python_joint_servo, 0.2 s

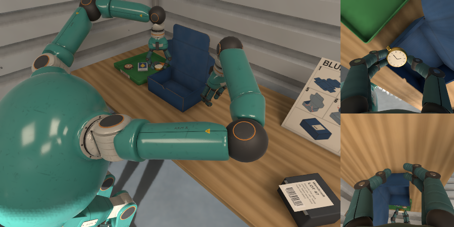R joints 119 90 -62 109 110 -89 -125, 509 -245 936, 14 22 -97, -99 9 -12, 26, tips 0 -22 146, 12 21 147, -12 21 146. L joints 148 59 -100 91 -62 86 13, 539 112 924, 0 0 -100, 70 -72 0, 40, tips 0 30 145, 12 -28 146, -12 -28 146. Torso joints 305. Base. Camera -54 -616 1424, 51 56 -65, 74 -68 0
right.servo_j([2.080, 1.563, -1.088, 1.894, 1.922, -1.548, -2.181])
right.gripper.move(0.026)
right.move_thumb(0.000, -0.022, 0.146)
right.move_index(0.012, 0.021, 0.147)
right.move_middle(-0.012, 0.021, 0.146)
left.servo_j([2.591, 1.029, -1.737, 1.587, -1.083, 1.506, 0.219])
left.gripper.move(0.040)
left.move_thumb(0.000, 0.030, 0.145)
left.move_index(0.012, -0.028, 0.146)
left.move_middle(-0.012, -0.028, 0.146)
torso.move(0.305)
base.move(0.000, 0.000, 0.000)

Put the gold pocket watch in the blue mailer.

right.servo_j([2.080, 1.564, -1.088, 1.894, 1.923, -1.547, -2.182])
right.gripper.move(0.025)
left.servo_j([2.601, 0.937, -1.738, 1.524, -1.064, 1.492, 0.401])
left.gripper.move(0.026)
left.move_thumb(0.000, 0.017, 0.142)
left.move_index(0.012, -0.018, 0.144)
left.move_middle(-0.012, -0.018, 0.144)
